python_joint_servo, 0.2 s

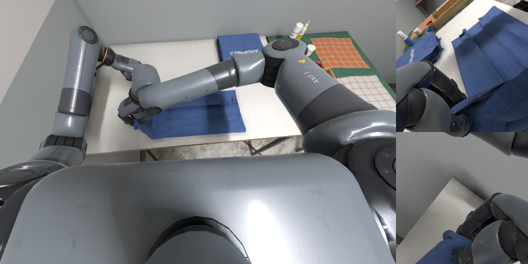R joints 75 19 -85 106 67 -45 15, 356 229 140, -5 -1 -100, -3 100 -1, 2, tips 17 41 122, 25 59 124, 6 60 124, -13 54 121. L joints 24 37 -6 95 78 -95 -59, 554 239 140, 1 -5 -100, -9 99 -5, 0, tips 16 -43 121, 25 -58 124, 6 -59 125, -13 -54 121. Torso joints 702. Base. Head -3 69. Camera 106 -3 631, 36 -2 -93, -6 -100 0
right.servo_j([1.314, 0.338, -1.484, 1.857, 1.172, -0.785, 0.262])
right.gripper.move(0.002)
right.move_thumb(0.017, 0.041, 0.122)
right.move_index(0.025, 0.059, 0.124)
right.move_middle(0.006, 0.060, 0.124)
right.move_ring(-0.013, 0.054, 0.121)
left.servo_j([0.424, 0.642, -0.106, 1.664, 1.362, -1.657, -1.028])
left.gripper.move(0.000)
left.move_thumb(0.016, -0.043, 0.121)
left.move_index(0.025, -0.058, 0.124)
left.move_middle(0.006, -0.059, 0.125)
left.move_ring(-0.013, -0.054, 0.121)
torso.move(0.702)
base.move(0.000, 0.000, 0.000)
head.move(-0.057, 1.199)

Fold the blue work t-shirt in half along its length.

right.servo_j([1.309, 0.439, -1.456, 1.948, 1.233, -0.802, 0.232])
right.gripper.move(0.000)
right.move_thumb(0.021, 0.069, 0.107)
right.move_index(0.023, 0.040, 0.116)
right.move_middle(0.006, 0.049, 0.119)
left.servo_j([0.448, 0.620, -0.139, 1.714, 1.340, -1.655, -0.951])
left.move_thumb(0.021, -0.070, 0.107)
left.move_index(0.023, -0.040, 0.116)
left.move_middle(0.006, -0.048, 0.120)
